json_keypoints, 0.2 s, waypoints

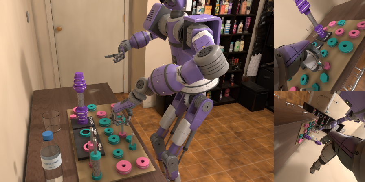R 329 -352 204, 94 30 -15, -30 95 0, 96, tips 15 -12 123, 21 106 124, 4 106 125, -13 107 122. L 416 238 84, -1 0 -100, -91 42 1, 27, tips 15 -26 124, 24 -68 125, 6 -68 125, -10 -40 67. Base. Camera 666 1133 677, -30 -85 -42, -95 32 3
{"right": {"points": [215.3, -387.9, 221.7, 345.9, -407.7, 204.0, 311.2, -297.0, 204.1], "thumb": [14.9, -12.1, 123.1], "index": [21.1, 105.7, 124.2], "middle": [3.9, 106.3, 125.3], "ring": [-12.5, 106.7, 121.6]}, "left": {"points": [416.9, 237.4, 203.6, 394.8, 247.4, 83.8, 437.4, 227.9, 83.5], "thumb": [15.1, -25.9, 124.4], "index": [23.8, -67.9, 125.4], "middle": [6.0, -67.8, 125.2], "ring": [-10.1, -40.2, 66.6]}, "base": [0.0, 0.0, 0.000]}

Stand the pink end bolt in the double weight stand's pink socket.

{"right": {"thumb": [14.9, -12.0, 123.1], "ring": [-12.6, 106.7, 121.6]}, "left": {"points": [416.7, 237.5, 184.6, 399.1, 245.4, 64.7, 433.2, 229.8, 64.6], "thumb": [15.1, -30.3, 124.4], "index": [23.8, -63.5, 125.4], "middle": [6.0, -63.3, 125.2], "ring": [-9.8, -40.3, 66.3]}, "base": [-0.3, 0.2, 0.000]}
